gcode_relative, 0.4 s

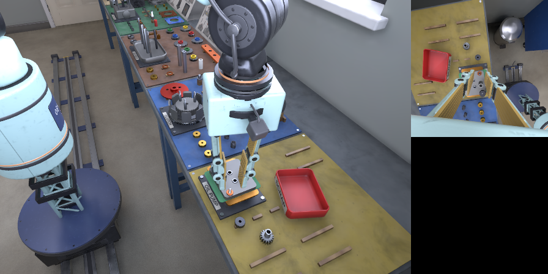R 540 -642 123, 0 -1 -100, -96 28 -1, 35. Camera 344 -944 584, 29 66 -69, 92 -40 0

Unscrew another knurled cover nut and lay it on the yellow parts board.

G91 G1 X-0.1 Y69.2 Z-5.5 A0.0 B0.0 C-21.4 S34.7
